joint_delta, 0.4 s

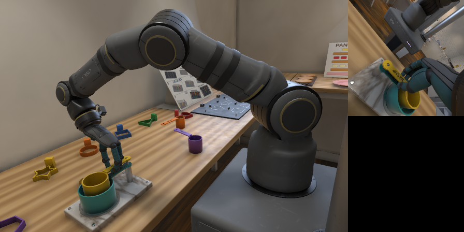R joints -38 50 -30 73 -148 -101 2, 424 168 954, -1 8 -100, -100 -2 1, 13, tips 13 26 105, 20 52 105, 5 52 105. Torso joints 587. Base. Camera -19 465 1254, 57 -75 -33, -81 -58 -7

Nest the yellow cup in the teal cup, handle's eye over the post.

R501515504504505518494487t502514496i499493498m500494497
